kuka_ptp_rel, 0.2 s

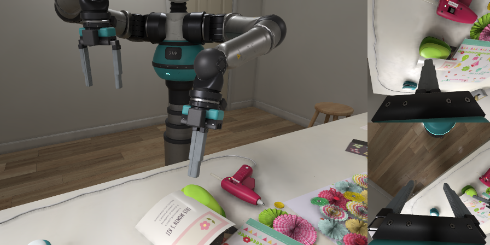R joints 105 24 -91 80 -78 97 -123, 458 -63 243, 0 0 -100, 0 100 0, 80. L joints 92 39 -105 70 88 -60 22, 579 221 94, 33 -6 -94, 19 98 1, 0. Torso joints 173. Camera 1053 348 401, -89 -28 -37, -30 95 -1

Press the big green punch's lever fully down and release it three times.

L: PTP_REL {A1 -0.31, A2 0.20, A3 0.09, A4 0.24, A5 -0.30, A6 0.81, A7 0.19}
